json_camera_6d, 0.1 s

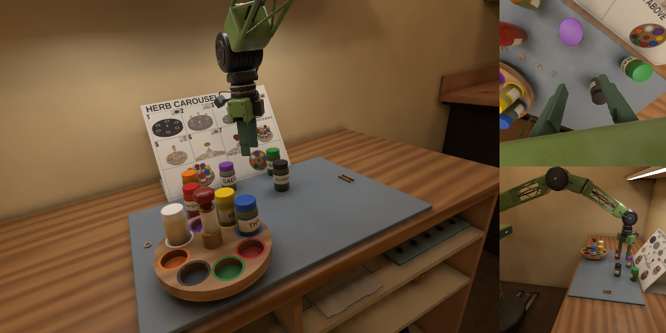R 1 -44 705, 11 92 38, 32 -39 86, 56. Base. Camera 372, -11 -91 -39
{"arm": {"position": [0.001, -0.044, 0.705], "rotation": [-0.942, -0.026, 0.335, 0.318, -0.395, 0.862], "gripper": 0.056}, "base": [0.000, 0.000, 0.000]}

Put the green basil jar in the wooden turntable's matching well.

{"arm": {"position": [0.029, -0.056, 0.750], "rotation": [-0.942, -0.028, 0.335, 0.318, -0.398, 0.861], "gripper": 0.057}, "base": [0.000, 0.000, 0.000]}
